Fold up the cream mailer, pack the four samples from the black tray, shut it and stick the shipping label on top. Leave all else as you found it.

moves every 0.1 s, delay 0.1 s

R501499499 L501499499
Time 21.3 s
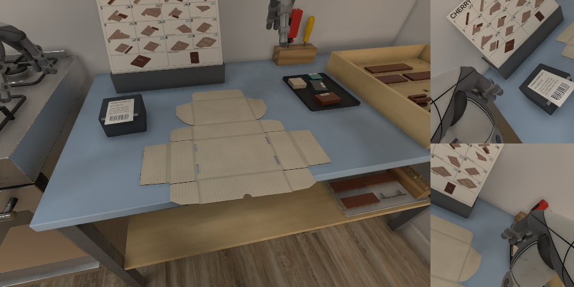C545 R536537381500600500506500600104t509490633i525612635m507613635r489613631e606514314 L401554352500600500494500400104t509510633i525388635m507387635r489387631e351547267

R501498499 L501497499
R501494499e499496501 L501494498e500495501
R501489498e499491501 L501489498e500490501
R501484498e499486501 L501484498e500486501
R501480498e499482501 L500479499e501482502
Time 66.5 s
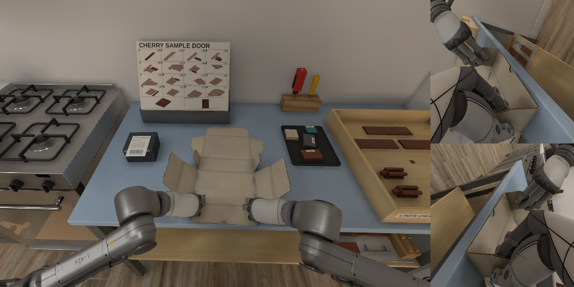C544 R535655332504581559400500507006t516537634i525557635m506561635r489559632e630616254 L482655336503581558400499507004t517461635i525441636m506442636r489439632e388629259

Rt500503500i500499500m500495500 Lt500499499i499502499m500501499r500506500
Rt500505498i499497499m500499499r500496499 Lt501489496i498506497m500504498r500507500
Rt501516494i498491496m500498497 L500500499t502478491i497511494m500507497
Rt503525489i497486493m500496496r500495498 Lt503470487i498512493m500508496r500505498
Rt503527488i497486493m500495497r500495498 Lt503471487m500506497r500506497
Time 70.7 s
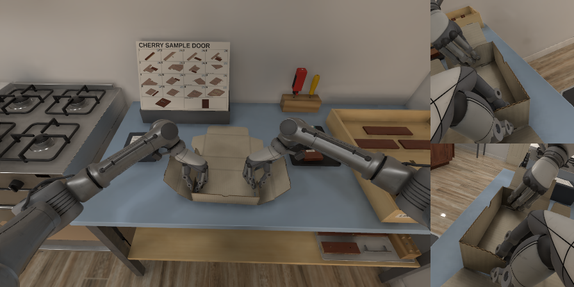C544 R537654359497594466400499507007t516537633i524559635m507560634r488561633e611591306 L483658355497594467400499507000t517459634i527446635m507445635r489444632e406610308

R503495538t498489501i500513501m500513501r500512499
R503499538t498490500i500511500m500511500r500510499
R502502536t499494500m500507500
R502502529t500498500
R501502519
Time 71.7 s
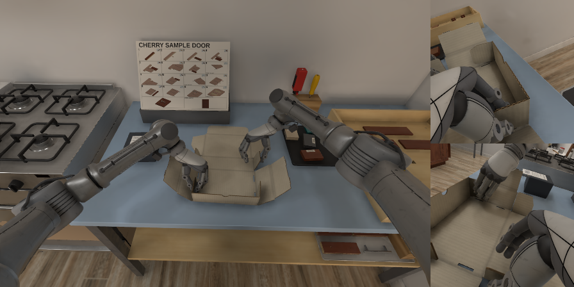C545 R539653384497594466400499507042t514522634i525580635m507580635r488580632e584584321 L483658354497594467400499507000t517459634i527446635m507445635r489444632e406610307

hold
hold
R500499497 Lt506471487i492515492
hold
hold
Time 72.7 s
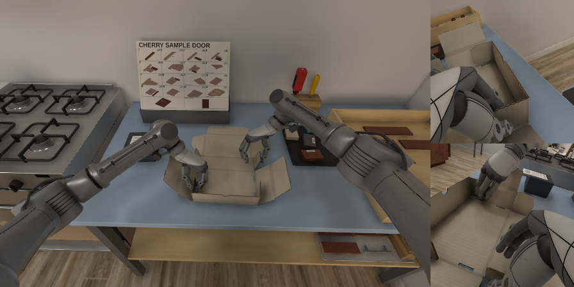C545 R539653384497594466400500507042t514522634i525580635m507580635r488580632e585584321 L483658354497595467400499507000t517459634i522445635m507445635r489445632e406610307

Rt501506500i500496500
Rt501505500i500496500m500495500r500494500
Rt501504500i500496500m500495500r500494500 Li501513494
Rt501504500i500496500m500495500r500494500
Rt501504500i500496500m500495500r500494500
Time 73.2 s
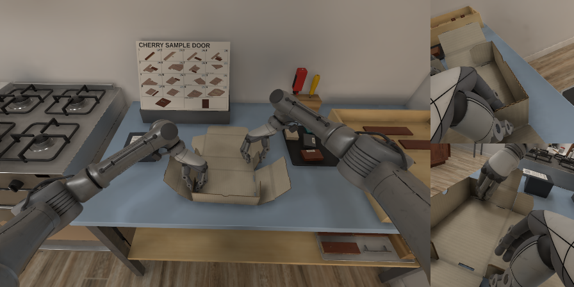C545 R539653384497594466400500507026t515530634i524573635m507571635r488570632e585584321 L483658354497595467400500507000t517459634i524446635m507445635r489445632e406610307

Rt501504500i500496500m500495500r500494500
Rt501504500i500495500m500495500r500494500
Rt501504500i500495500m500495500r500494500
Rt501505500i500495500m500495500r500494500
Rt501505500i500495500m500495500r500494499
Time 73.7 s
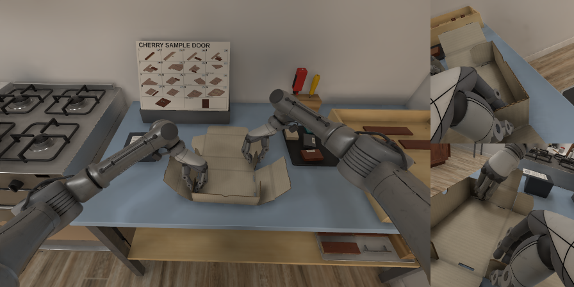C545 R539653384497594466400500507014t516535634i525566635m507564635r488562632e585584321 L483658354497595468400499507000t517459634i525446635m507445635r489445632e406610307

Rt501505500i500495500m500495500r500495499
Rt501505500i500495500m500495500
Rt501505500i500495500m500495500r500498500
Rt500499500i500495500m500496500r501500500
Rt500502500i500497500m500499500 Lm498511494
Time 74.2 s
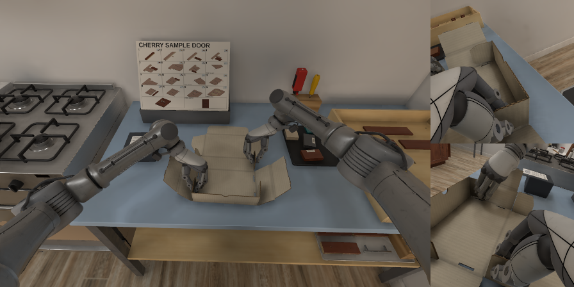C545 R539653384497594466400500507001t517540635i525558636m507557636r489557632e585584321 L483658354497595468400499507000t517459634i525446635m507445635r489445632e406610307

Rt502515495i499494497m499496498r500498499
Rt504530488i498488494m499493496r500497498
Rt505537481i497483491m499490494r500495498
R500498498502500499500t504535482 Lm502510494
R500497496506500499500t504535482i495482491m500489494r500495498e517500495
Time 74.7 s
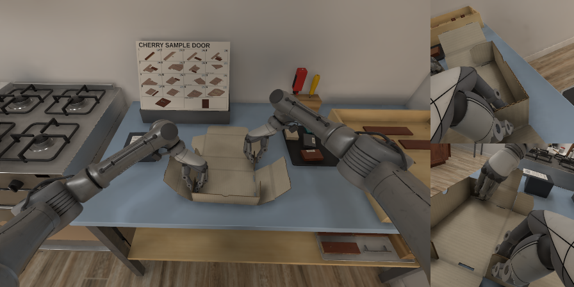C545 R539653384497594466400500507000t517543634i526556635m506556635r489557631e585584321 L483658354497595467400499507000t517459634i525446635m504445635r489445632e406610307

R501497491511501499500t504535482e535503487
R502497487515501499500t504535482r500494497
R501497484518501499500t504535482
R500498482519502499500t504535482
R499500483519502499500t504535482r500495498
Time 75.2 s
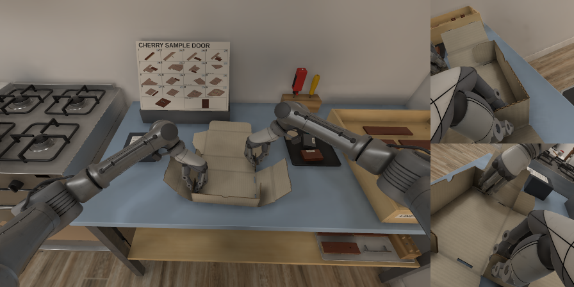C545 R540653379501600494400501509000t517543634i528555634m508556635r489556631e608587309 L483658354497595467400499507000t517459634i525446635m507445635r489445632e406610307

R499501483519501499500t505535481
R498503484519500499500t505536481
R498504484519500499500t505536481 Lt506471487m498511493
R498505484518500498500t505536482
R499507484518500498500t505536482i493482491
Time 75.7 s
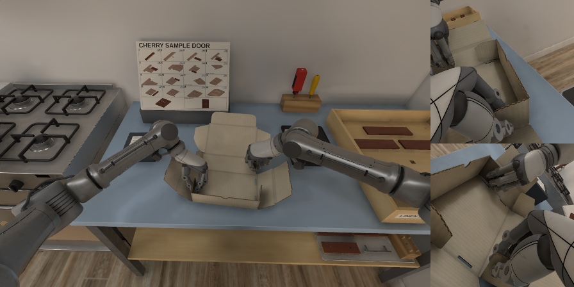C545 R539653374503597525401500512000t517542634i528555634m508555635r489555631e620591298 L483659354497594467400499507000t517459634i525446635m505445635r489445632e406610307

R498508485519500498500t505536482 Lm502510495
R498509485519500498500t505536482
R499511486519500498500t505536482i498482491
R499512486519500498500t505535482 Lm498511493
R499514486519500498500t505535482
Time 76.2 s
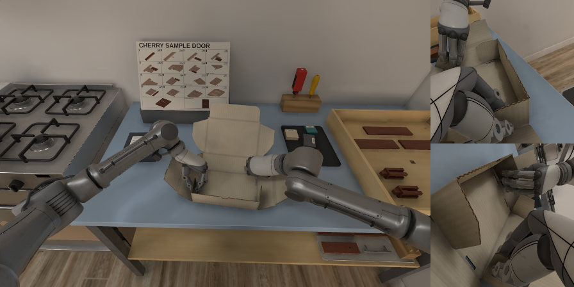C544 R539654369506583556401500511000t517543634i523556635m508556635r489556631e625604283 L483659355497595467400499507000t517459634i525446635m508445635r489444632e406610308

R499515487518500498500t505535482
R499516489518500497500t505535482 Lt507471487m502510495
R499516491517500497500t505535482
R500515493515500498500t505535482
R501514496513500498500t505535482
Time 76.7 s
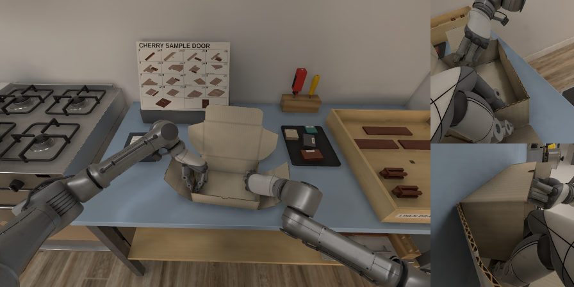C544 R538659364508557582401500510000t517543634i523557635m508555635r489555631e618626259 L483659355497595467400499507000t517459634i525446635m507445635r489444632e406610308

R501511498509500499500t505535482
Rt504535482
Rt504535482 Lm498511494
Rt504535482
Rt504535482
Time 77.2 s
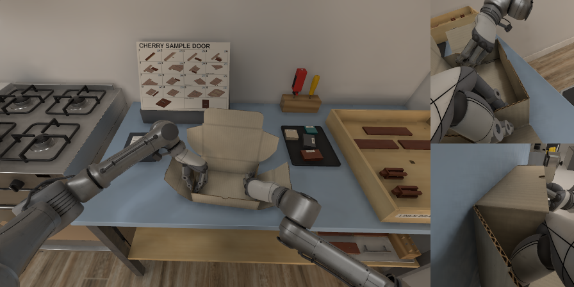C544 R538659364508551585401500510000t517543634i523557635m508556635r489555631e615629255 L483659355497595468400499507000t517459634i525446635m504445635r489445632e406610308

R502508500500500500500t504535482
R502509500498500500500t504535482 Lm502510495
R502510499496500500500t504535482r500497499
R502510499494500501500t504535482
R502510499493500501500t504535482
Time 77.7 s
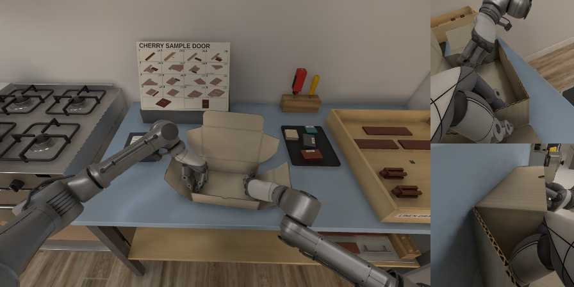C544 R538660364508557582400500510000t517543634i523557635m508555635r489555631e617626258 L483659355497595468400499507000t517459634i525446635m506445635r489445632e406610308

R502509499494500501500t504535482
R502509500496501500500t504535482
R502507500t504535482
R502507500498500500500t504535482
Rt504535482
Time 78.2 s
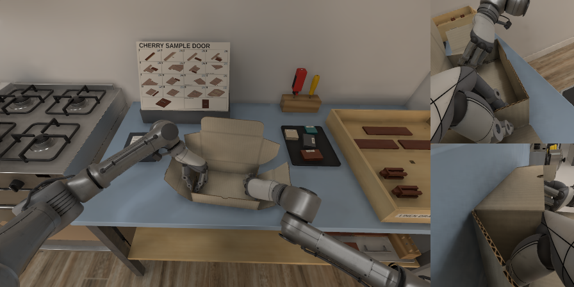C544 R538661363508561579401500510000t517543634i523557635m508555635r489554630e619625260 L483659355497595467400499507000t517459634i525446635m506445635r489444632e406610308

R502506500499500500500t504535482 Lt507471487m499511493
R502507500501500500500t504535482 L500501499t503485495i498506497m500506497r500503499
R501509500503500499500t504535482i498480490 L500500499t500499500i500500501m501500500r500501500
R501510500505500499500t504535482 L500498499t500501500i500499500m501499500r500499500
R502511499505500499500t504535482i498481491r500497499 L500496499
